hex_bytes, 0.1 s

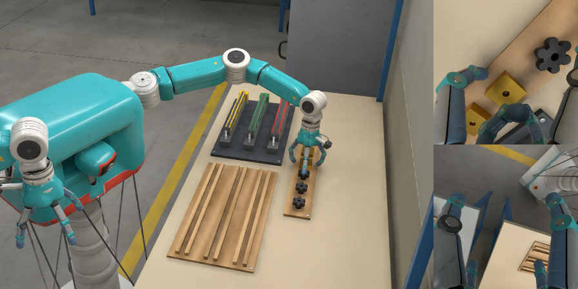R -354 727 769, 0 100 0, 64 1 77, 126, tips 0 -73 123, 72 0 123, 0 72 123, -72 0 123. L 297 982 1340, -2 100 -7, -24 -8 -97, 72, tips 0 102 102, 39 0 123, 0 17 79, -40 0 124. Base. Camera 1871, 0 56 83, 100 0 0

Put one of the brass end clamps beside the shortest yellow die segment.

8008008008008008000008008008008008008008008008008008008007FF7FF80E8008008006E9800800800800800800800800800800800800800800800
